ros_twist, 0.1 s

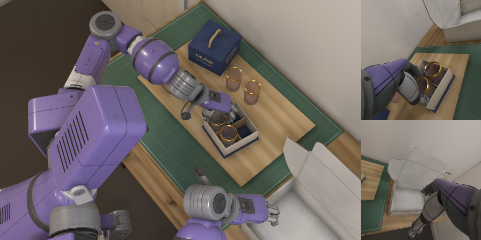R 492 -139 300, 0 0 -100, 100 0 0, 96, tips 15 -12 123, 21 106 124, 4 106 125, -13 107 122. L 503 242 87, 1 1 -100, -100 9 -1, 44, tips 15 -16 124, 24 -75 125, 6 -75 125, -10 -42 56. Base. Camera 316 -478 1463, 4 47 -88, 99 -15 -3

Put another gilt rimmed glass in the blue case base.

right_twist: {linear: {x: 0.000, y: 0.000, z: 0.000}, angular: {x: 0.00, y: 0.00, z: 0.00}}
right_gripper: {position: 0.096}
right_thumb: {thumb_x: 0.000, thumb_y: 0.000, thumb_z: 0.000}
right_index: {index_x: 0.000, index_y: 0.000, index_z: 0.000}
right_middle: {middle_x: 0.000, middle_y: 0.000, middle_z: 0.000}
right_ring: {ring_x: 0.000, ring_y: 0.000, ring_z: 0.000}
left_twist: {linear: {x: 0.000, y: 0.000, z: 0.000}, angular: {x: 0.00, y: 0.00, z: 0.00}}
left_gripper: {position: 0.029}
left_thumb: {thumb_x: 0.000, thumb_y: 0.000, thumb_z: 0.000}
left_index: {index_x: 0.000, index_y: 0.000, index_z: 0.000}
left_middle: {middle_x: 0.000, middle_y: 0.000, middle_z: 0.000}
left_ring: {ring_x: 0.000, ring_y: 0.000, ring_z: 0.000}
cmd_vel: {linear: {x: 0.000, y: 0.000}, angular: {z: 0.00}}
